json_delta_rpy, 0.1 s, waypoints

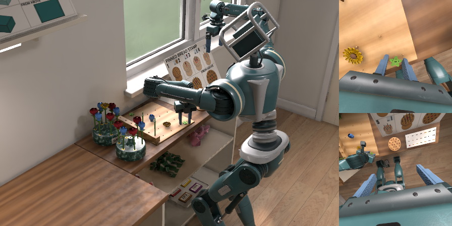R 331 -160 390, 0 0 -100, 0 -100 0, 110. L 361 43 22, 0 -1 -100, -65 -76 1, 37. Base. Camera -733 1637 1229, 52 -69 -51, -80 -61 1

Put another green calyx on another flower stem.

{"right": {"position": {"x": 0.4, "y": 0.5, "z": 0.2}}, "left": {"position": {"x": -0.2, "y": 0.2, "z": 0.0}, "rotation": {"roll": 0.0, "pitch": 0.0, "yaw": 0.1}, "grip": 0.01}, "base": {"forward": -0.5, "left": 0.3, "turn_left": 0.0}}
